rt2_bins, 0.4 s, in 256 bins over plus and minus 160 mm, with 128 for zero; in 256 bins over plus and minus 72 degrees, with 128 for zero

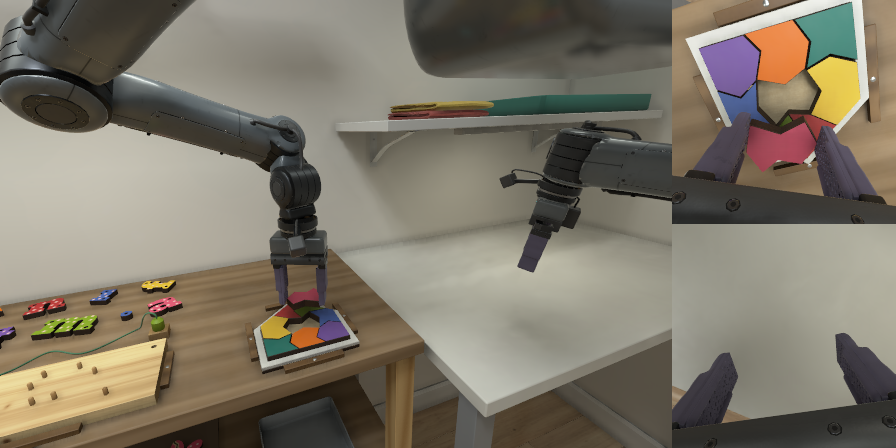R 214 -245 99, 17 12 -98, 57 -82 0, 94. L 309 207 62, 0 1 -100, 43 90 1, 63. Base. Camera -221 325 365, 90 -32 -29, -35 -94 -4

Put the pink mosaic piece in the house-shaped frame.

0 128 128 128 128 128 128 0 103 139 123 128 128 143 111 128 128 128
